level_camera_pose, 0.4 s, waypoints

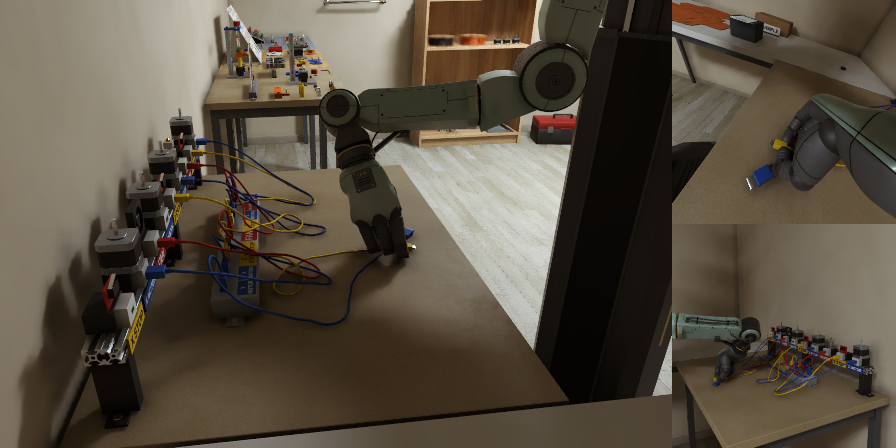R 106 436 797, 34 94 1, 2 0 -100, 0, tips 23 42 128, 25 68 131, 8 52 82, -14 48 73. Base. Camera 434, 0 43 90, 100 1 0
R527609449534594501502500400000t500500500i500500500m500500500r500500500 B500500500

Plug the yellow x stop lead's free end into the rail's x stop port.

R527607448534594500498500400000t501509496i502489495m500501495r500502496
